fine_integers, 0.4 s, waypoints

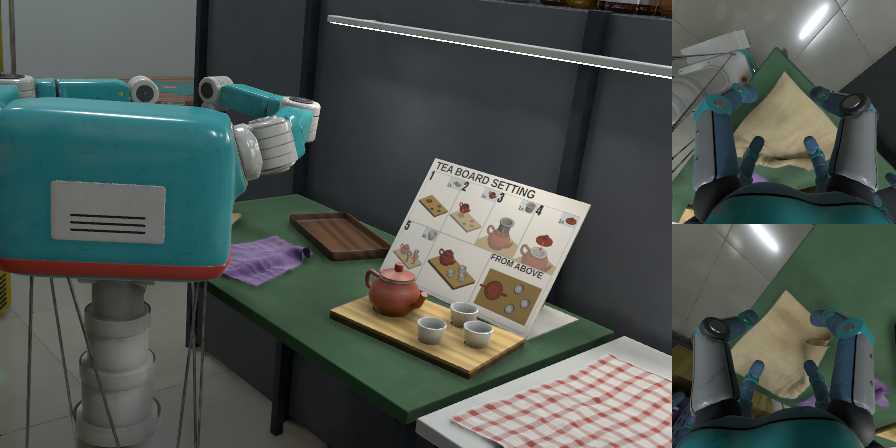R 574 -158 109, -1 1 -100, -87 -50 0, 76, tips 0 -45 124, 44 0 123, 0 45 123, -44 0 123. L 475 14 107, -1 1 -100, 86 51 -1, 76, tips 0 44 123, 44 0 123, 0 -44 123, -45 0 123. Base. Camera -1455 -207 628, 94 -13 -30, -11 -99 9
57398,-15788,10879,-27177,15656,141,7600,0,-4480,12356,4442,0,12293,0,4460,12340,-4445,0,12294,47480,1447,10736,-15493,-27156,-13,7556,0,4448,12284,4440,0,12321,0,-4448,12321,-4460,0,12319,0,0,0

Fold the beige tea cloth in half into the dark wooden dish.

58491,-16198,10922,-27162,15645,59,7614,0,-4502,12357,4494,0,12287,0,4449,12339,-4476,0,12296,48144,673,10841,-15520,-27191,-12,7586,0,4471,12286,4471,0,12323,0,-4482,12323,-4492,0,12321,-17,0,0
